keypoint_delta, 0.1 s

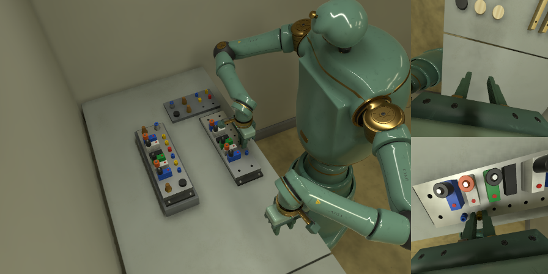R 91 1064 888, 0 100 0, -39 0 92, 14. L 175 937 461, 0 100 0, -92 0 -39, 36. Camera 1920, -4 75 66, 100 5 0

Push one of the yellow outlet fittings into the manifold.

R500502500494501514504501489 L500500500
